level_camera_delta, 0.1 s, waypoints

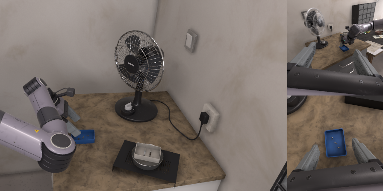R -176 624 787, 62 77 14, 23 -1 -97, 83. L -554 422 944, 98 7 -21, -22 31 -93, 94. Camera 692, 7 50 86, 99 -13 0

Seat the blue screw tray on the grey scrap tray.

R510510500500501500500 L500500500
